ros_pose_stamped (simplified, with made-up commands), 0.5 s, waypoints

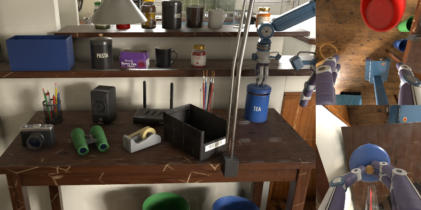R 520 -553 185, 0 0 -100, 0 100 0, 10, tips 0 -13 145, 12 14 146, -12 14 146. L 661 225 360, 0 0 -100, 0 -100 0, 126, tips 0 75 145, 12 -74 147, -12 -74 147. Camera 1039 875 642, -3 -93 -37, -100 3 0
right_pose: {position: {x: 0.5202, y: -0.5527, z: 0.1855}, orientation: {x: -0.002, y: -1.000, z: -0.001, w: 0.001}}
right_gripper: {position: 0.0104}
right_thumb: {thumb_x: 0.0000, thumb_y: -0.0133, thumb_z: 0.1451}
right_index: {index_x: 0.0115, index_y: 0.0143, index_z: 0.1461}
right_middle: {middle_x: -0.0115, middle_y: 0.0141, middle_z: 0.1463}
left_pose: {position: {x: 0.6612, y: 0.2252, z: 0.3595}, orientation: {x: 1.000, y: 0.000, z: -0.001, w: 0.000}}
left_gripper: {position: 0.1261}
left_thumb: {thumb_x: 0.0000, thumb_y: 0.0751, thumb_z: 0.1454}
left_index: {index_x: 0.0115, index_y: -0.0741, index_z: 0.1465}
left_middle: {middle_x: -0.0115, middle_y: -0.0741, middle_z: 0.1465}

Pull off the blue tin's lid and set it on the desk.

right_pose: {position: {x: 0.5192, y: -0.4211, z: 0.1802}, orientation: {x: 0.000, y: -1.000, z: -0.001, w: 0.001}}
right_gripper: {position: 0.0000}
right_thumb: {thumb_x: 0.0000, thumb_y: 0.0044, thumb_z: 0.1359}
right_index: {index_x: 0.0115, index_y: 0.0005, index_z: 0.1400}
right_middle: {middle_x: -0.0115, middle_y: -0.0007, middle_z: 0.1407}
left_pose: {position: {x: 0.6614, y: 0.2251, z: 0.3596}, orientation: {x: 1.000, y: 0.000, z: -0.001, w: 0.001}}
